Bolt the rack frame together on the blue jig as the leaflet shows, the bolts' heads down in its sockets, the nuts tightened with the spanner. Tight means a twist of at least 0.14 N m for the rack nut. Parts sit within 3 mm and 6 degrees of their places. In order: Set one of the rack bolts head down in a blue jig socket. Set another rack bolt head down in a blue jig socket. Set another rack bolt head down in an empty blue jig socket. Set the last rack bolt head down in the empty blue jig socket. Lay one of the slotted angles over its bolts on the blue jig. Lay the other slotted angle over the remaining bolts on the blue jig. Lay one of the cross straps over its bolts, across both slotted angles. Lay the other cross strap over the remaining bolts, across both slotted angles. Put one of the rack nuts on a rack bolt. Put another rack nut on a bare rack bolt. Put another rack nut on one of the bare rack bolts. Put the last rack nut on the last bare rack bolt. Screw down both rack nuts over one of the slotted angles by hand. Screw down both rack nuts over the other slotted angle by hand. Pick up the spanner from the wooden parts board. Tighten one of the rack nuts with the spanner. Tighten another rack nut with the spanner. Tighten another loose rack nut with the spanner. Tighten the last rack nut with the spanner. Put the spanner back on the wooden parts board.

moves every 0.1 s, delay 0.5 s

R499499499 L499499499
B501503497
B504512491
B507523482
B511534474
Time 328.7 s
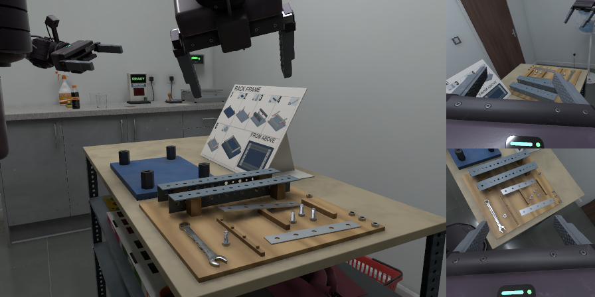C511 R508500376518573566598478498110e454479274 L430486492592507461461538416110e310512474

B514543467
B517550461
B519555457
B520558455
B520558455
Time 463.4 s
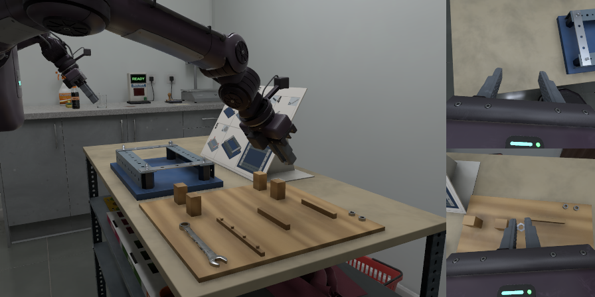C511 R534545456552575541563499422013e456471368 L388522590555582515526500403060e286492557

R444499540500490500500
R444500539500491501500
R445500539500491501500
R444500539500490500500e513493539
R444499539500490500500e511491543
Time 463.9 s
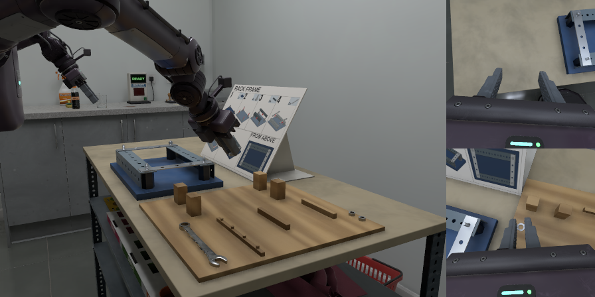C511 R503545479543575550576500435013e459469374 L388522590555582515526500403060e286492557

R445499539500491500500e509493548
R444499539501491500500e506495553
R444499539501490500500
R445499538500490500500
R445500537500491501500
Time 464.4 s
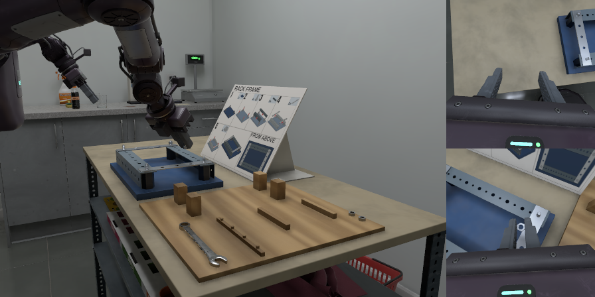C511 R473545502533576557586500450013e466465394 L388522591555582515526500403060e286492557

R446500537500491501500
R451504534500491500500e486503550
R458507529501492500500
R470508519501495500500
R483507510500497500500
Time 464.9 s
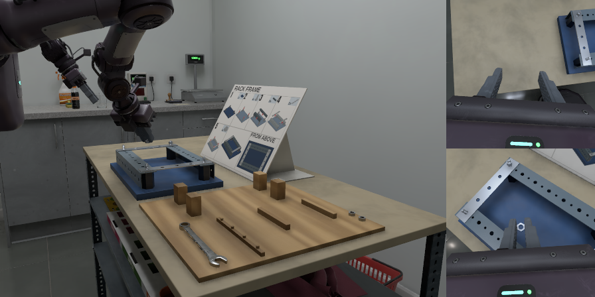C511 R442545525522575562594500466013e467464424 L388522591555582515526500403060e286492557

R492504503
hold
hold
hold
hold
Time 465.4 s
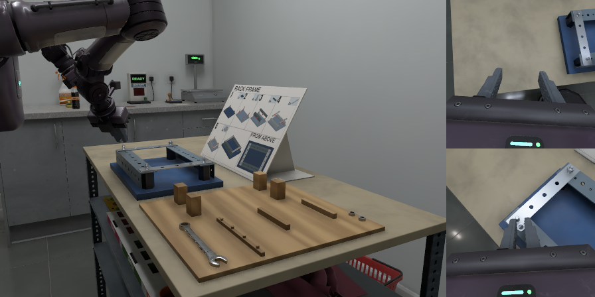C511 R422549539515576564597500478013e461467444 L388522591555582515526500403060e286492557

hold
R501499498
R501500498
hold
hold
hold
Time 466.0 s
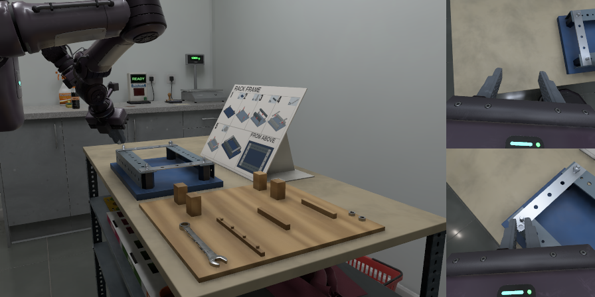C511 R422549540514576564598500478013e461468444 L388522591555582515526500403060e286492557

hold
R500499500
R500499502
R500500504
R501500504
R501500504
R501500504
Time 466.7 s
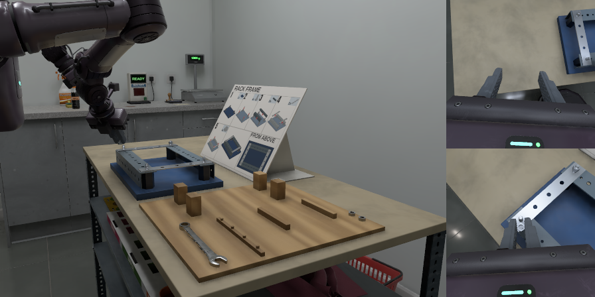C511 R422549540514576564598500478013e461468444 L388522591555582515526500403060e286492557

R500500504
R500500503
R500501502
R501503501
R501503500
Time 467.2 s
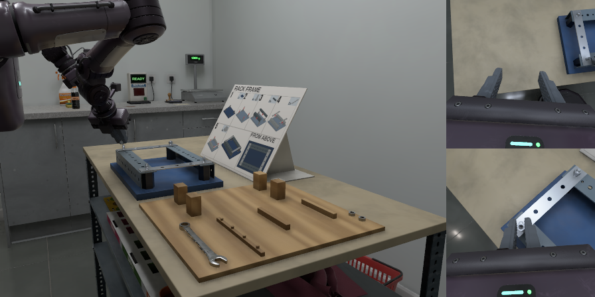C511 R423550543514576564598500478013e460469446 L388522591555582515526500403060e286492557

R500503499
R499504499
R499504499
R499503498
R500502498
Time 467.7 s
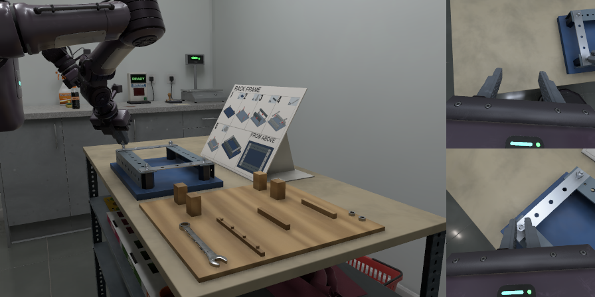C511 R423551544514576564598500478013e460470447 L388522591555582515526500403060e286492557

hold
hold
hold
R499499499501500500512
hold
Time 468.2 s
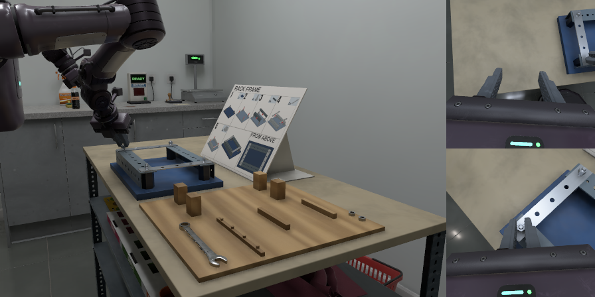C511 R423554544514576564598500478013e460471447 L388522591555582515526500403060e286492557

R499499499500500500500
hold
hold
hold
R500500498
hold
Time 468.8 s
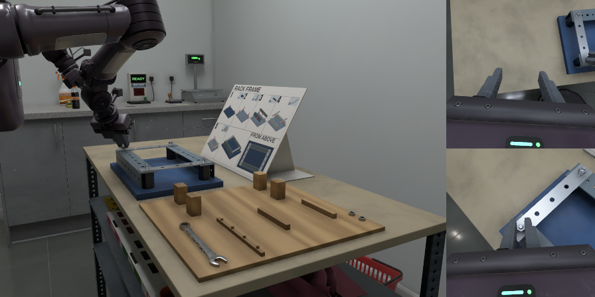C511 R423554544514575564598500478013e460471447 L388522591555582515526500403060e286492557

hold
hold
R500495498
R503490497500501500500
R510485492500503500500
R519482485500504500497
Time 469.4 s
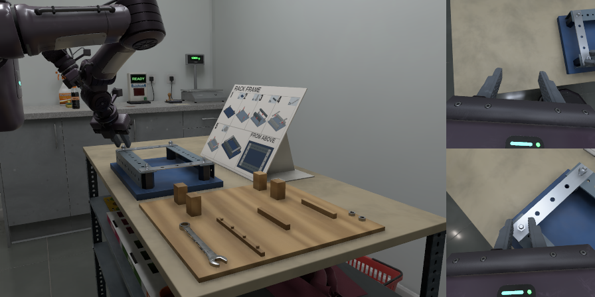C511 R423554544514575564598500478025e460471447 L388522591555582515526500403060e286492557

R531484476500507500500
R542488469499510500500e511488468
R549493465499512500500e511491463
R552498463499512500500e511497458
R553500462499513500497e508498459
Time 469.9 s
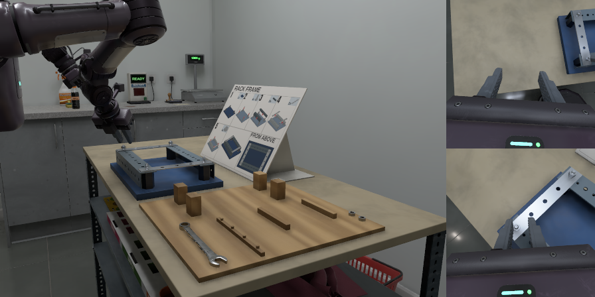C511 R428548541517575563597500474025e462468442 L388522591555582515526500403060e286492557

R553500462499513500500
R552500462499513500500
R552499462500513500500
R553499461500512500500e498501462
R553500461499513500500
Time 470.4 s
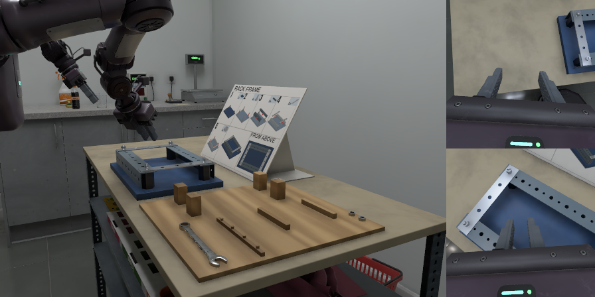C511 R455545522530576557588500453019e467464420 L388522591555582515526500403060e286492557

R552500462499513500500
R552500461499513501500
R552499461500513501500
R552499461500512500500e494501480
R552499461499512500500
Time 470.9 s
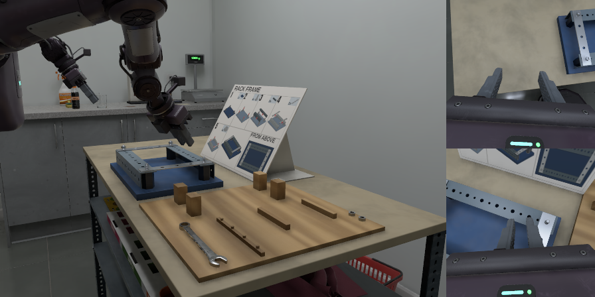C511 R484545500542577547574500433019e467465398 L388521590555582515526500403060e286492557

R552499461499513500500
R552500461500513500500
R552500461500513500500
R551499460499513501500e501500502
R551499461499513501500e502499506
